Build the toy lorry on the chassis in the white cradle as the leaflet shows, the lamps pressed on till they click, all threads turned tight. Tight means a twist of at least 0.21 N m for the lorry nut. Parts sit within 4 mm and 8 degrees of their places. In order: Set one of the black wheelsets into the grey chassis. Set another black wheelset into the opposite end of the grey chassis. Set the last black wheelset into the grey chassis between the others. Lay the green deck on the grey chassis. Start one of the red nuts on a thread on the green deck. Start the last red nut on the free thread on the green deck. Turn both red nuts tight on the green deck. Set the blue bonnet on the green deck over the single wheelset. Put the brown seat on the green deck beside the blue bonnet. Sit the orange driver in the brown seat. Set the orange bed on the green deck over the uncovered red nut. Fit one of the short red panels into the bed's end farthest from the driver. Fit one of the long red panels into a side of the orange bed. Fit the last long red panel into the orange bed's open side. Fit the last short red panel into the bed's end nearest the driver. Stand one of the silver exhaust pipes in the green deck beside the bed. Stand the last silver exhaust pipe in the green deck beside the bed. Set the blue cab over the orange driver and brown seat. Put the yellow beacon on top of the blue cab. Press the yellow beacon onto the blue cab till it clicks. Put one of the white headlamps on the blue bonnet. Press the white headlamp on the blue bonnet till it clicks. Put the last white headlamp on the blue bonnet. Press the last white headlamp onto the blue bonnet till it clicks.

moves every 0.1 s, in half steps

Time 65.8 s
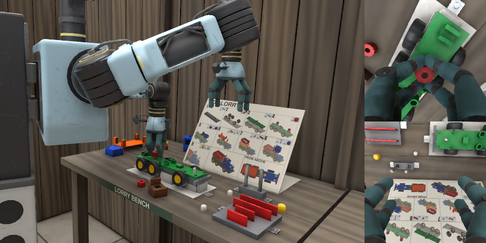C510 R538526477501600500419501559084t519451631i519551632m481551632r481449632e527476401 L482574506500600499520501598000t519505631i519494631m481493631r481505631e427522559

R352560431500396502500t500511500i500489500m500489500r500511500
R349560433500392502500t500511500i500490500m500490500r500510500
R351564437498388502500t500511500i500489500m500489500r500511500
R354566445498382502500t500512500i500489500m500489500r500511500e507520489
R364570461498378504500t500512500i500489500m500489500r500511500
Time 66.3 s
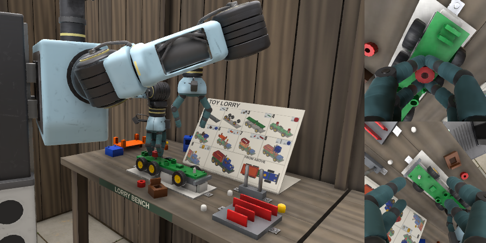C510 R508539464502600501401502487051t519468632i519535632m481535632r481465632e529480391 L482574506500600499520501598000t519505631i519494631m481493631r481505631e427522559

R374572474498374504500t500512499i500488499m500488499r500512499
R390572492498372502500t500506499i500488499m500488499r500512499
R404574508498372502500t500504500i500494500m500494500r500506500
R418572526500372502500i500495500m500495500r500505500
R430572540500374502500t500505499i500494498m500494498r500506498e494540592
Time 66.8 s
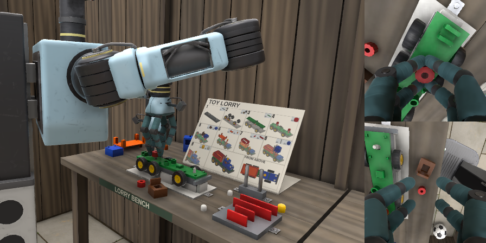C510 R486554463501600500448500415027t519479631i519522631m481522631r481478631e531486403 L482574506500600499521501598000t519505631i519494631m481493631r481505631e427522559

R441572549500372502500t500501500i500499500m500499500r500501500e491540590
R447574556502374502500i500499500m500499500r500501500e483542591
R451580556502376502500
R455586555502384500500t500499500
R467588540502414500500
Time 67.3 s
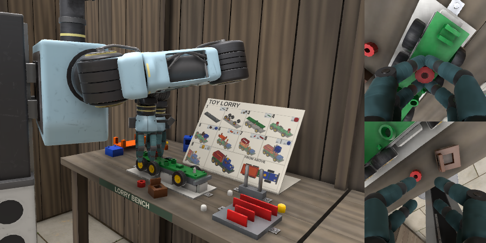C510 R475569474500600499532499405023t519480631i519520631m481520631r481480631e527495421 L482574506500600499521501598000t519505631i519494631m481493631r481505631e427522559

R481582524502446500500
R491558511
hold
hold
hold
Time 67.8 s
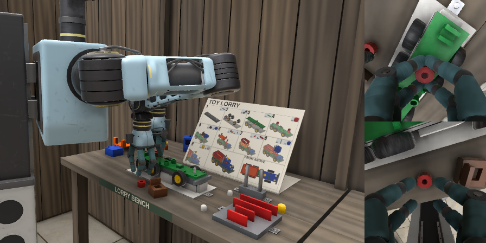C510 R473580477500600500554500416024t519480631i519520631m481520631r481480631e525501427 L482574506500600499521501598000t519505631i519494631m481493631r481505631e427522559

R500500498
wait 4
R501498496
hold
hold
hold
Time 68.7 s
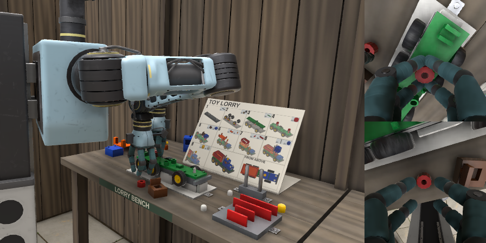C510 R473580477500600500554500416024t519480631i519520631m481520631r481480631e525501427 L482574506500600499521501598000t519505631i519494631m481493631r481505631e427522559

R498516502
R498534504
R498546502
R498546500
R498542498502498498500
